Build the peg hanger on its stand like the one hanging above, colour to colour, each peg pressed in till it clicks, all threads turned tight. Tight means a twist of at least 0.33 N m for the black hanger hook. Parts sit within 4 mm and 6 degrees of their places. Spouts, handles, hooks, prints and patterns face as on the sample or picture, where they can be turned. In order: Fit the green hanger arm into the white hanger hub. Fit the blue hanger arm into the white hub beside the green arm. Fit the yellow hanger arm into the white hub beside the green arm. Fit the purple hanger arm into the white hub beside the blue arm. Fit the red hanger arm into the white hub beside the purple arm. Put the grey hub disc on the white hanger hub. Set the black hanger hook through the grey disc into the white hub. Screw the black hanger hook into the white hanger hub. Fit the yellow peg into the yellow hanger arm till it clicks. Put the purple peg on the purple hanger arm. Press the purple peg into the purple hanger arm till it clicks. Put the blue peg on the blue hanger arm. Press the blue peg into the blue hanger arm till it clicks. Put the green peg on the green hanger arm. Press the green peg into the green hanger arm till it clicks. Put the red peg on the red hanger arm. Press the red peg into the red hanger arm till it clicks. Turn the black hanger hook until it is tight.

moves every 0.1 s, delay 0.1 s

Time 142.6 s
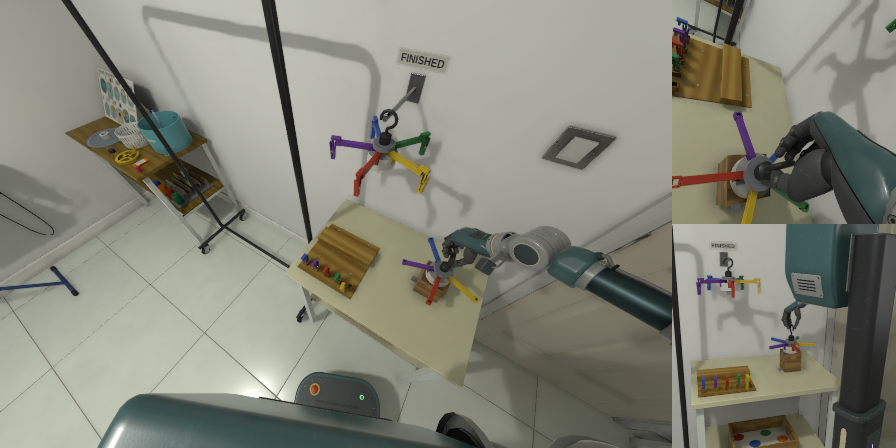C553 R587641327500600499467501594016t515532624i521562625m504565625r487559622l472561610e629566233

R499499502501541499500t501499500
R499499502501538499500
R499498502501523500500
R499499500500509500500
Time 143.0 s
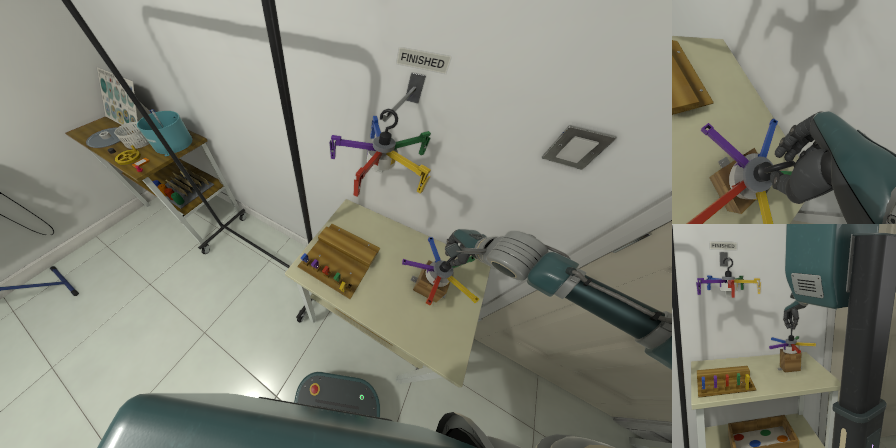C553 R587641327500600500517500599018t514531624i521562625m504565625r487558621l472560610e627572235

hold
Rt501500500
R499499499500499500500
R498499498500487500500
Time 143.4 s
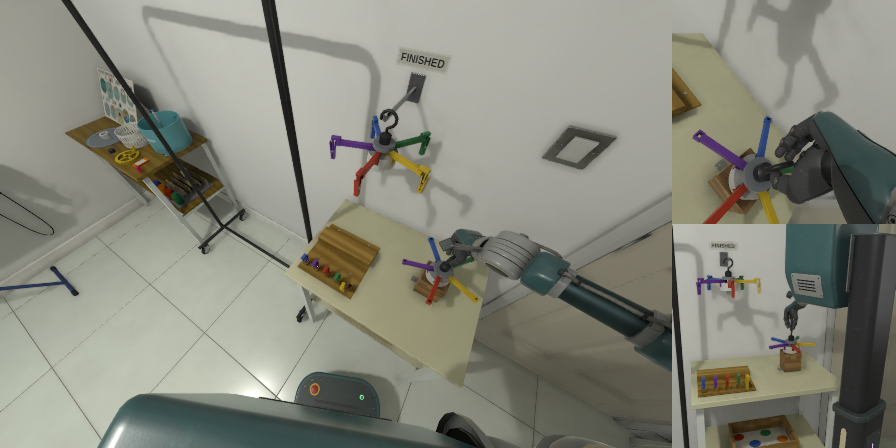C553 R587641327499600500520500598018t515530624i521562625m504565625r487558621l472560610e627572235

R498500497500473500500t500499500m500501500
R499500497500464500500i500501500r500501500l500501500
R499500498500463501500t500498500i500503500m500503500r500503500l500503500
R499499499500472501500t500497500i500504500m500503500r500504500l500504500
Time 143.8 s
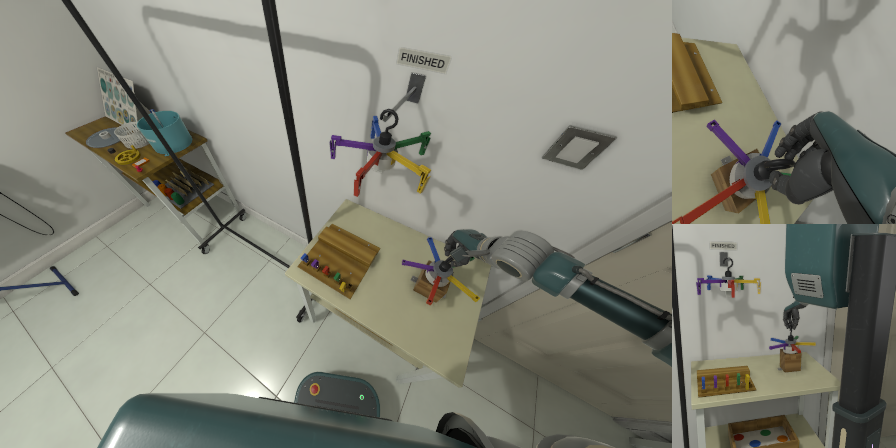C553 R587641327500600500484500599020t515529624i521562625m504566625r487558621l472561610e628568233

R499498500501486500500t500495500i500506500m500505500r500506500l500505500
Rt500494500i500508500m500505500r500511500l500511500
Rt500495500r500511500
R498500498l501508499
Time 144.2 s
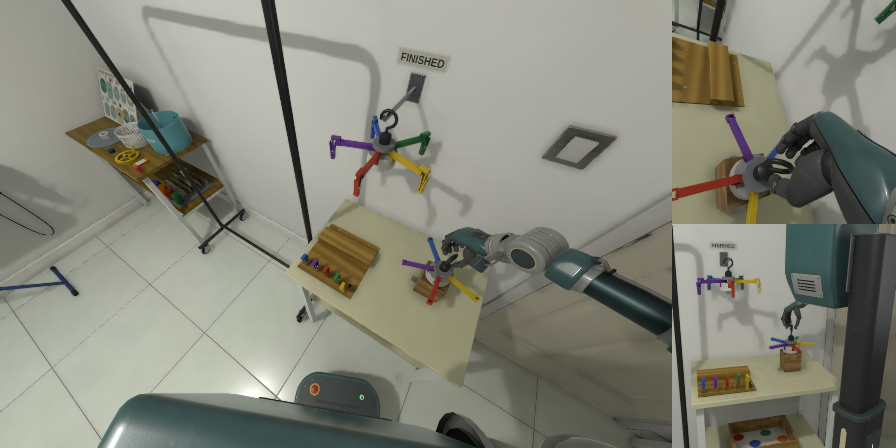C553 R587641327500600500466500594033t515524624i521570625m504571625r487568621l472570610e628567233

hold
R499497499t500499501
R499483499
R499471500
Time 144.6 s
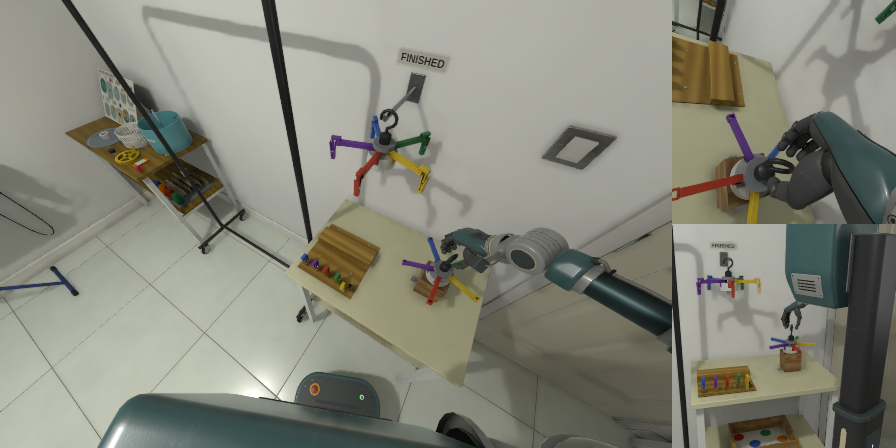C553 R587640327500600500466500594036t515521624i521572625m504572625r487573621l473575609e629567232

R498468499
R498474499
R499485499
R499494500
